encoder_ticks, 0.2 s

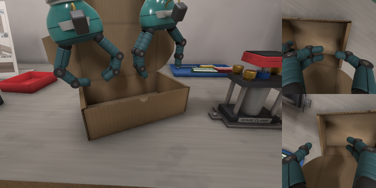R joints 109 65 -91 103 96 -81 -33, 490 -215 109, 1 -12 -99, -5 99 -12, 92, tips 0 -55 145, 12 54 147, -12 54 146. L joints 105 34 -80 88 96 -72 -12, 482 -54 91, 0 -20 -98, -5 98 -20, 26, tips 0 23 129, 12 -21 130, -12 -20 130. Torso joints 449. Base. Head -22 27. Camera 190 -35 201, 83 -34 -45, -38 -92 0
3283,2786,1008,3222,3141,1121,1678,92,0,-55,145,12,54,147,-12,54,146,3242,2434,1136,3046,3136,1224,1909,26,0,23,129,12,-21,130,-12,-20,130,449,0,0,2048,1792,2350

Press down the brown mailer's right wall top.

3281,2785,1007,3222,3141,1122,1678,92,0,-56,145,12,54,147,-12,54,146,3241,2434,1136,3045,3136,1224,1908,26,0,23,129,12,-21,131,-12,-20,130,449,0,0,2048,1793,2351
